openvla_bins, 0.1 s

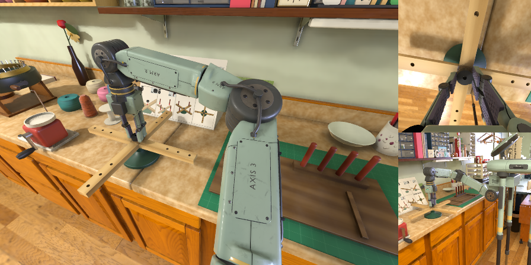R -216 3 566, 0 80 60, 98 12 -16, 32. Base. Camera 446, 0 -80 -61

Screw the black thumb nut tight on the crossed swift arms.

128 128 128 129 163 155 65 128 128 128
